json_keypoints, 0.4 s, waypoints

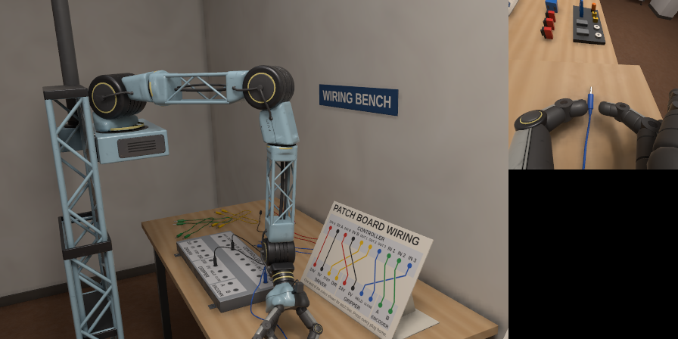R 336 -592 31, -22 -71 -68, -98 15 15, 16, tips 0 -21 158, 30 125 157, 0 18 160, -30 123 159. Base. Camera -149 -1488 765, 39 89 -24, 91 -41 -5
{"arm": {"points": [361.5, -507.5, 111.8, 353.1, -594.9, 28.0, 318.2, -589.4, 33.4], "thumb": [0.0, -20.6, 158.0], "index": [30.3, 124.6, 156.8], "middle": [0.0, 18.4, 159.6], "ring": [-30.3, 122.7, 158.9]}, "base": [0.0, 0.0, 0.000]}

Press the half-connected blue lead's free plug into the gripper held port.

{"arm": {"points": [360.0, -514.4, 105.5, 351.3, -601.7, 21.9, 317.2, -596.4, 27.1], "thumb": [0.0, -20.7, 157.3], "index": [30.3, 124.2, 157.4], "middle": [0.0, 17.9, 159.5], "ring": [-30.3, 124.7, 156.9]}, "base": [0.0, 0.0, 0.001]}
